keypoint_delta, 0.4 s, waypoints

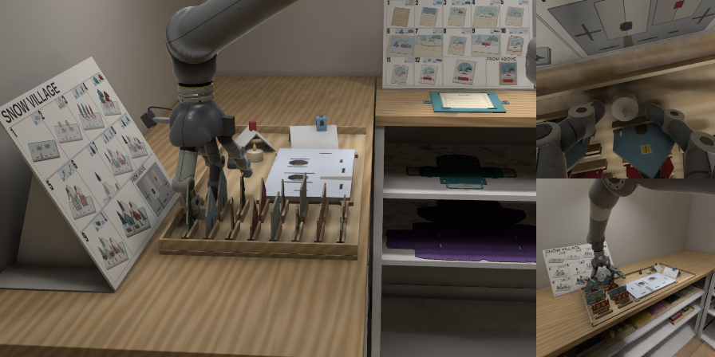R -123 490 1416, 1 100 3, 37 -3 93, 49, tips 0 -37 176, 30 124 157, 0 35 178, -30 125 157. Base. Camera 531, -1 31 95, 100 2 0

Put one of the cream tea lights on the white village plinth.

R499500501505500509497501490t500505500i500501500m500495500r500501500 B500500500
